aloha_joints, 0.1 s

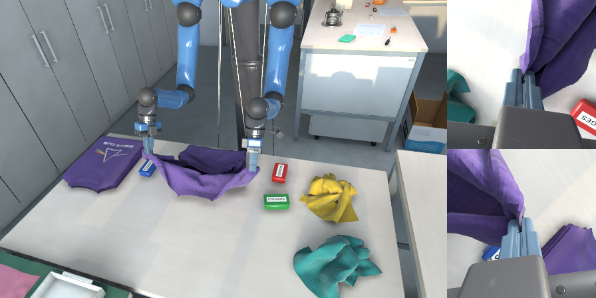R joints 1 21 102 0 -100 -62, 619 -227 973, 39 -1 -92, 80 -49 34, 3. L joints 0 21 102 -1 -100 -78, 617 213 972, 39 1 -92, -90 -20 -38, 2. Torso joints 697. Base. Camera 1386 421 1713, -72 -30 -63, -32 94 -8
[-0.008, 0.365, 1.784, -0.009, -1.752, -1.364, 0.03, 0.021, 0.371, 1.779, 0.000, -1.753, -1.077, 0.04, 0.697, 0.000, 0.000, 0.000]

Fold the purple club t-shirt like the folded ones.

[-0.006, 0.356, 1.807, -0.009, -1.759, -1.399, 0.00, 0.027, 0.364, 1.801, 0.001, -1.759, -1.181, 0.01, 0.697, 0.000, 0.000, 0.000]
